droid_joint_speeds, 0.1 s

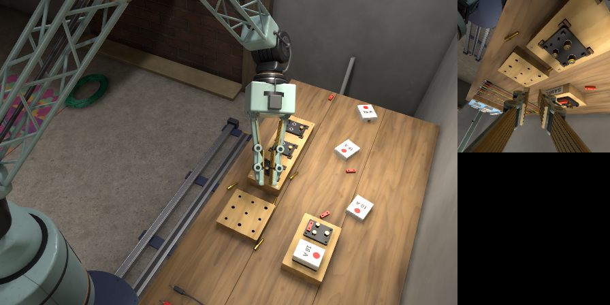R joints 29 42 101 -40 77 -42, 488 -491 112, -69 -34 -64, 54 -83 -15, 21. Torso joints 50. Base. Camera -80 -690 886, 58 32 -75, 48 -88 0

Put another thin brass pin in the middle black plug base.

[0.52, -0.22, 0.00, 0.73, -0.31, -0.16, 0.88, 0.000, 0.000, 0.000, 0.00]
